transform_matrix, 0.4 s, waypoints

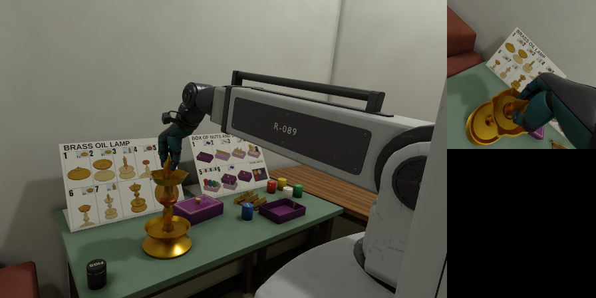R 653 132 262, -1 1 -100, 97 24 -1, 22, tips 14 28 122, 21 67 123, 4 65 123, -12 60 119, -28 62 108. Base. Camera -84 381 493, 84 -49 -22, -49 -87 6
matrix: -0.235 0.972 -0.011 0.653 0.972 0.235 0.009 0.132 0.012 -0.008 -1.000 0.262; gripper: 0.022; thumb: 0.014 0.028 0.122; index: 0.021 0.067 0.123; middle: 0.004 0.065 0.123; ring: -0.012 0.060 0.119; little: -0.028 0.062 0.108
base: 0.000 0.000 0.000

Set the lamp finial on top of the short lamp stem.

matrix: 0.573 0.819 -0.004 0.653 0.819 -0.573 0.005 0.131 0.002 -0.006 -1.000 0.261; gripper: 0.007; thumb: 0.016 0.042 0.118; index: 0.021 0.060 0.122; middle: 0.004 0.058 0.121; little: -0.028 0.063 0.108
